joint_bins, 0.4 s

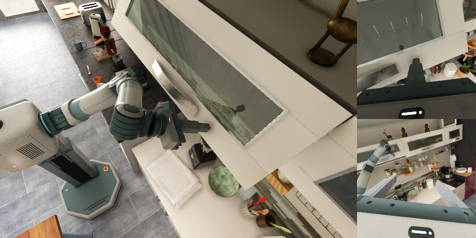R joints 75 58 -25 111 -62 57 15, 560 -212 1640, 39 92 -8, 83 -39 -41, 128. L joints 145 46 -113 69 -128 109 66, 609 652 1742, 26 84 -48, 96 -29 0, 0. Torso joints 916. Camera 788 386 2239, -42 35 -83, 55 83 7

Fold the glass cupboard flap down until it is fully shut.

128 128 128 128 128 128 128 255 116 132 127 89 125 109 114 0 128
